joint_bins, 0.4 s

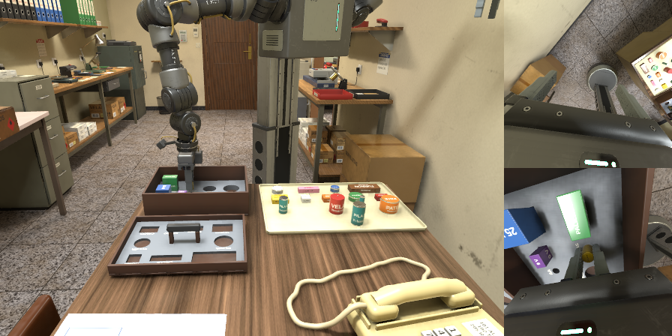R joints 48 86 -122 97 -17 -9 -141, 159 -611 43, 0 0 -100, -83 56 0, 19. L joints 142 31 -140 86 -77 44 130, 538 377 567, 0 0 -100, 0 -100 0, 110. Torso joints 913. Base. Camera 1045 -1031 489, -74 56 -37, 60 80 0

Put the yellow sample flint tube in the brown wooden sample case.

128 128 128 128 128 128 128 69 128 128 128 128 128 128 128 255 128 128 128 128
